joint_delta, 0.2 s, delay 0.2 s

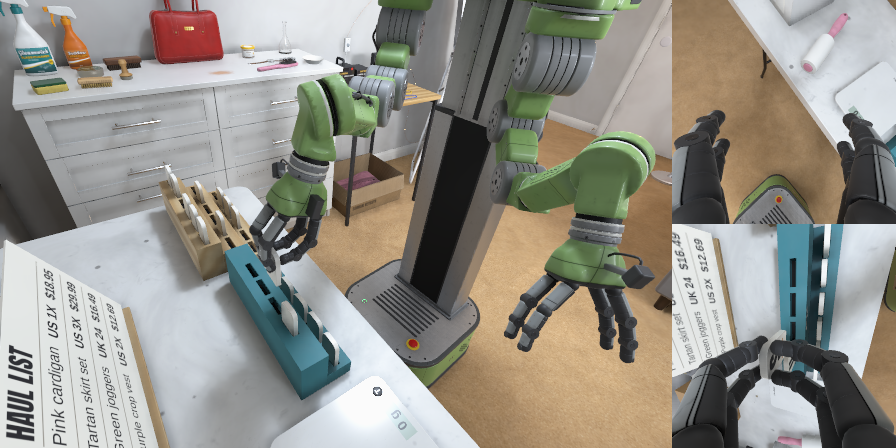R joints -32 46 37 28 29 -119 -105, 661 108 204, 31 -3 -95, -95 9 -31, 3, tips 18 -25 148, 18 -6 134, -18 -7 134, -18 -27 148. L joints 41 -27 76 82 134 129 -128, 421 490 187, 37 31 -88, 74 -67 8, 126, tips 18 74 147, 18 -74 147, -18 -74 147, -18 74 147. Torso joints 622. Base. Camera 895 496 611, -54 -59 -60, -77 64 6

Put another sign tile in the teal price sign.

R498500489502491517494497t500506499i500496498m500498499r500504499 B500500500
